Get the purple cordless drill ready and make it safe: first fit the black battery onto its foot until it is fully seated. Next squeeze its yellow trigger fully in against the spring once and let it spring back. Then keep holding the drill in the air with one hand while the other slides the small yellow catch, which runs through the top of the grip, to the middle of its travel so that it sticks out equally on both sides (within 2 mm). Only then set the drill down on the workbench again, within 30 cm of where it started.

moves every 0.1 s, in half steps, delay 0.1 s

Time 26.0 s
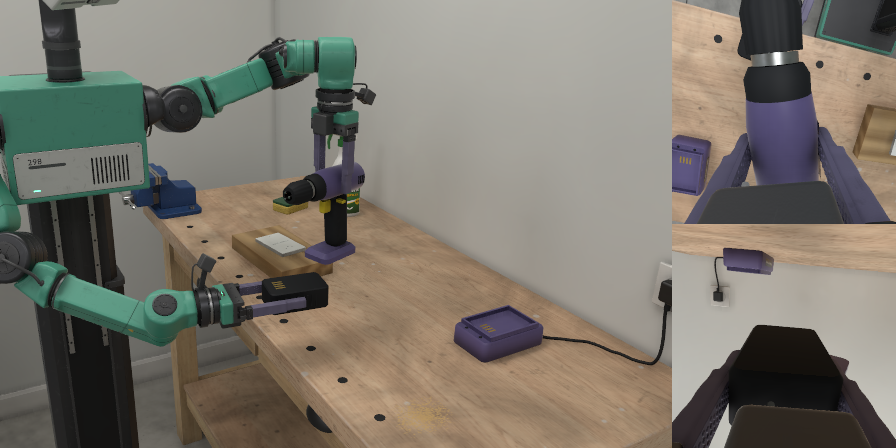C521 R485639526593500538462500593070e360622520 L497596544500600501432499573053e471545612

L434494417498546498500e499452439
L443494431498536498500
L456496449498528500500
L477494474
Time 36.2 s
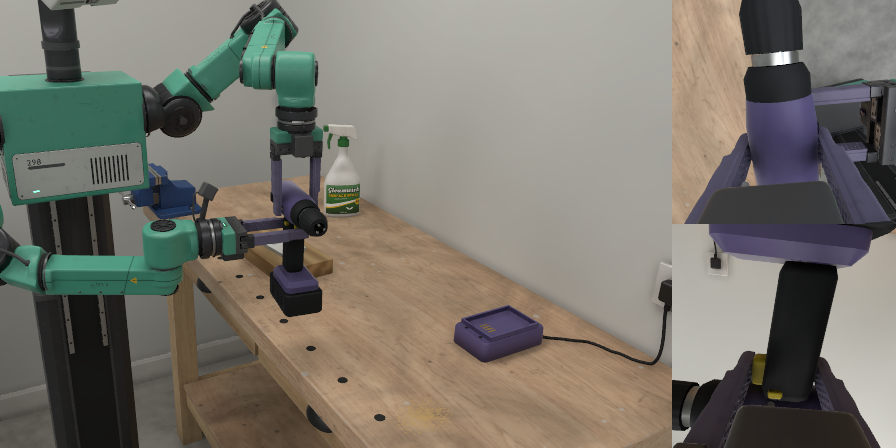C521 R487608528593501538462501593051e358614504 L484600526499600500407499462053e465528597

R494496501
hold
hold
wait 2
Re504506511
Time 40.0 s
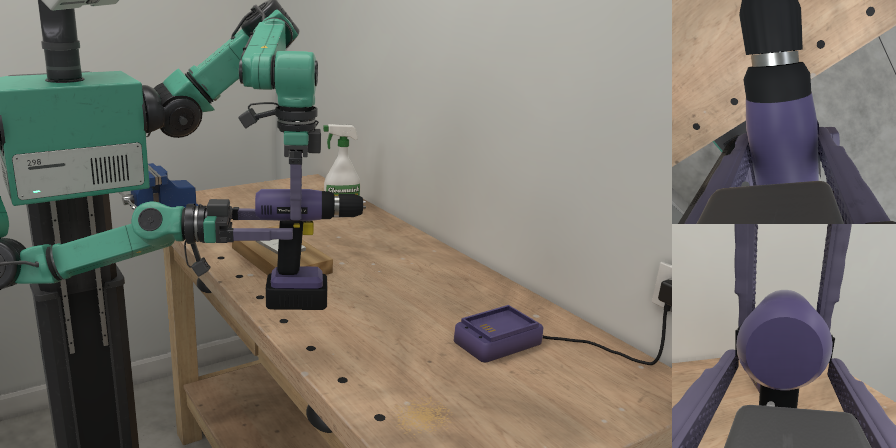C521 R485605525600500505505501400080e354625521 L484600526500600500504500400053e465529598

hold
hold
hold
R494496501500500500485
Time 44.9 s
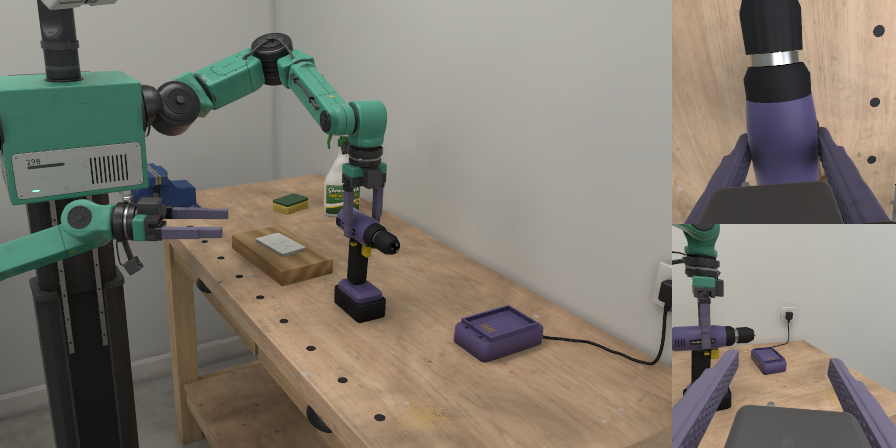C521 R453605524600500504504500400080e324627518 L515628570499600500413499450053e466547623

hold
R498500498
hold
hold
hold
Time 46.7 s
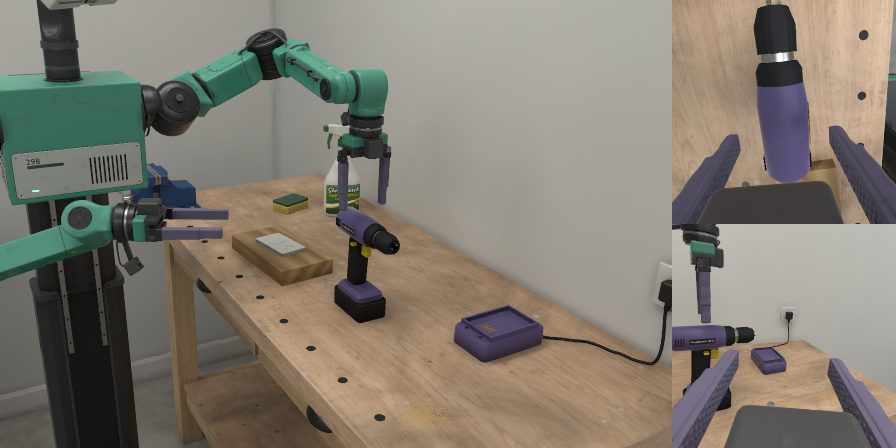C521 R453605524600500504504500400080e324628518 L515611570500600500413500450079e463545624

L496470501
hold
hold
hold
hold
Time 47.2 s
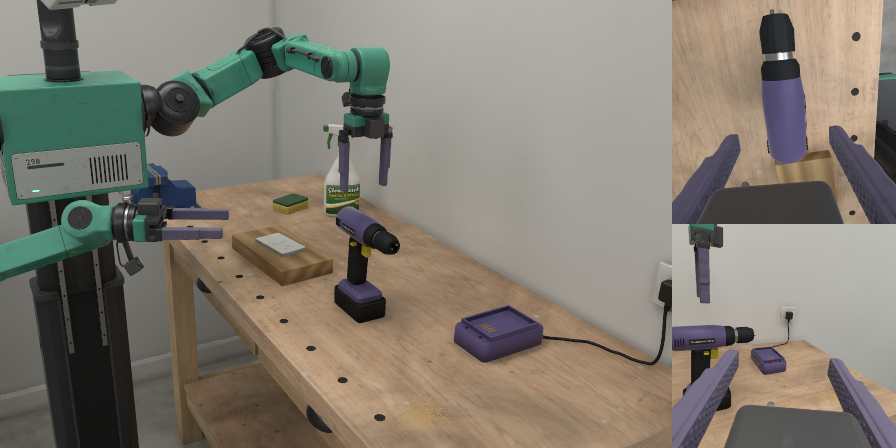C521 R454605524600500504504500400080e324628518 L515603570500600500413500450079e463544624

L498498500
hold
hold
L498498500
hold
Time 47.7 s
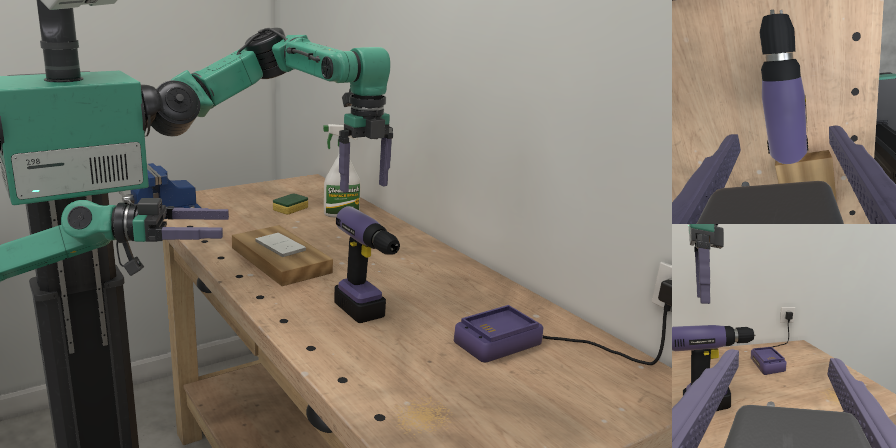C521 R454605524600500504504500400080e324628518 L515603570500600500413500450079e463545624

hold
L496498501
hold
hold
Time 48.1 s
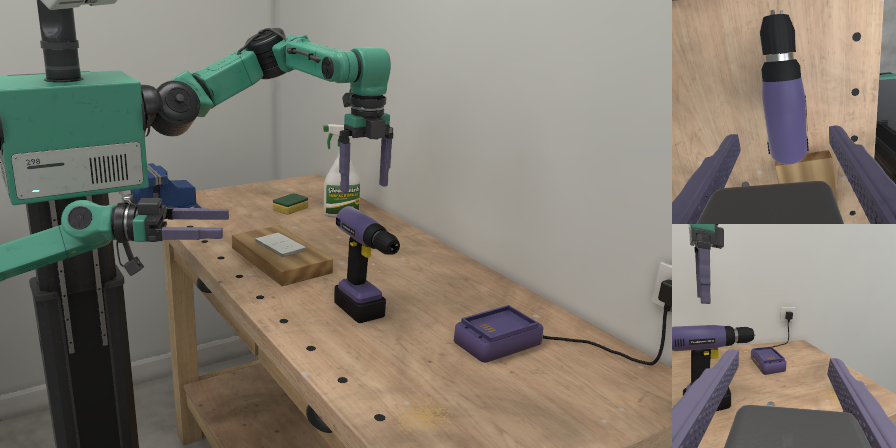C521 R454605524600500504504500400080e324628518 L515603570500600500413500450079e463545624

hold
hold
hold
hold
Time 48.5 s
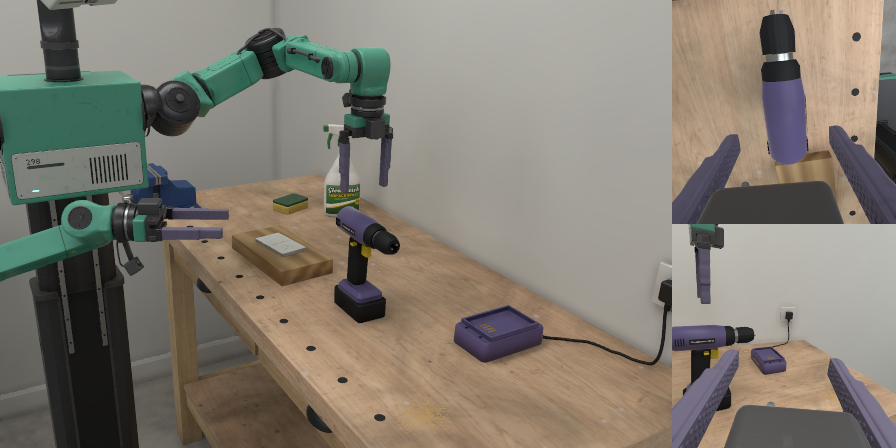C521 R454605524600500504504500400080e324628518 L515603570500600500413500450079e463545624

done
